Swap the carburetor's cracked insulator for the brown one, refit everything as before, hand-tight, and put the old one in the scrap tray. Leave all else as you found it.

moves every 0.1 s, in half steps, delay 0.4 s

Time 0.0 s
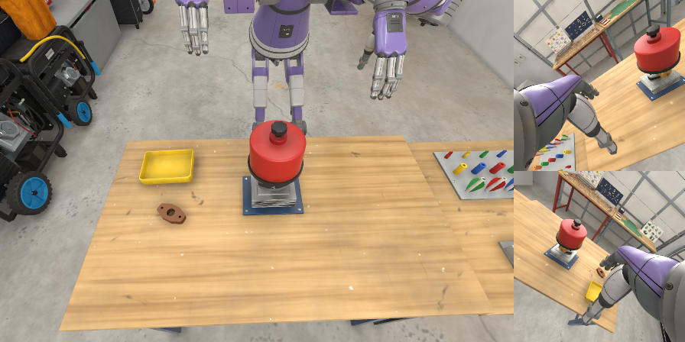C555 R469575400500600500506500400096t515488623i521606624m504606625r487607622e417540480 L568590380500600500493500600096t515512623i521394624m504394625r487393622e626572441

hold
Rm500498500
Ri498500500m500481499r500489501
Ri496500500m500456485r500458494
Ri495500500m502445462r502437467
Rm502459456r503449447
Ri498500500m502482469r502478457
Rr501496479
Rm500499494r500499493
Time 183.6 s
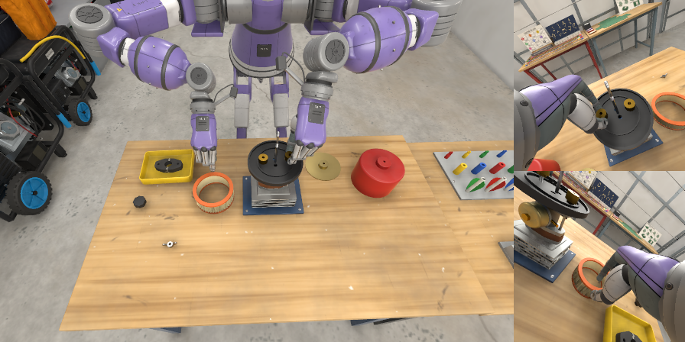C555 R471640354501599483504483402012t515528625i515566625m507544574r490541566e399578411 L521613340478597500496499600008t515470624i516439625m507455563r490457556e598564400

L498502500498500500500
L498504502498500498500
L498508502t502489497
L500508500
L500508498
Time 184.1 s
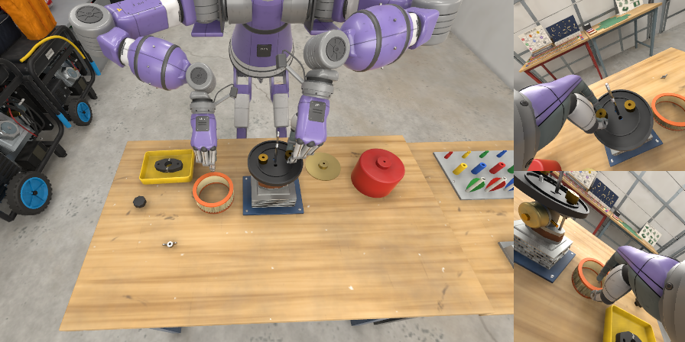C555 R471640354501599483504483402012t515528625i515566625m507544574r490541566e399578411 L521612340478597500496499600008t515470624i516439625m507455563r490457556e598564400

L500504496
L502502498
hold
L502500502
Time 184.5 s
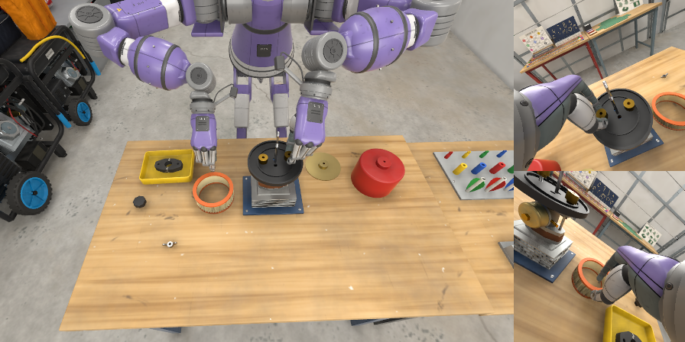C555 R471640354501599483504483402012t515528625i515566625m507544574r490541566e399578411 L521613340478598499496500600008t516470624i516439625m507455563r490457556e598565399

hold
L500500502
L498500502e496490500
L496500502e498494500
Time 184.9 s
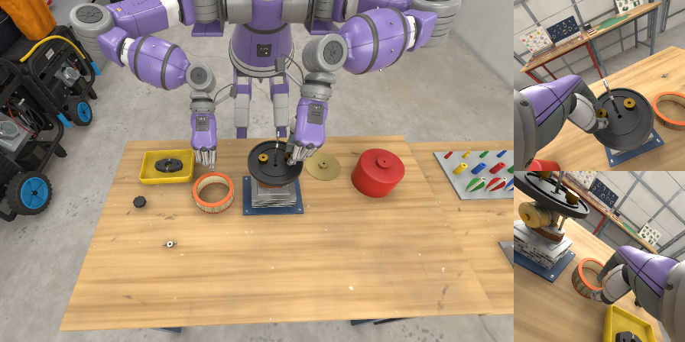C555 R471640354501599483504483402012t515528625i515566625m507544574r490541566e399578411 L521614340478598499496500600008t516470624i516439625m507455563r490457556e598565399

L496500500e496498498
L496500498
L498500496
L500500496
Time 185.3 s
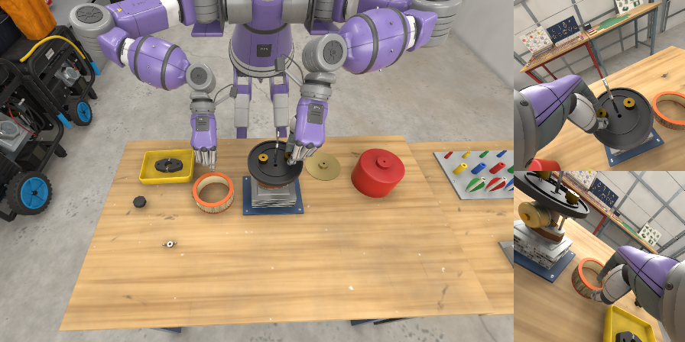C555 R471640354501599483504483402012t515528625i515566625m507544574r490541566e399578411 L521614340478598499496500600008t516470624i516439625m507455563r490457556e598564399

L502500496
L502500498
L502500500
L500502500
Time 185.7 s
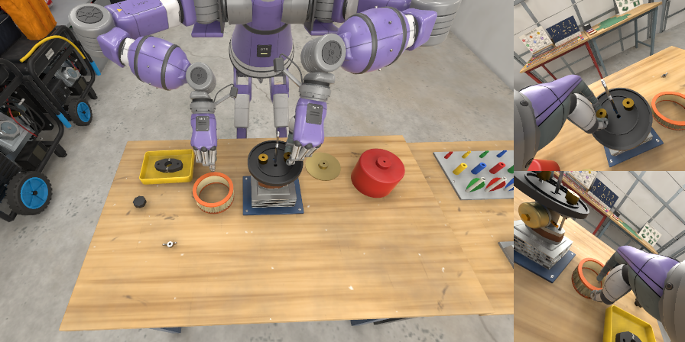C555 R471639354501599483504483402012t515528625i515566625m507544574r490541566e399578411 L520614340479598499496500600008t516470624i516439625m507455563r490457556e598564399

L500504500
hold
hold
L500502500t500494499i501505499
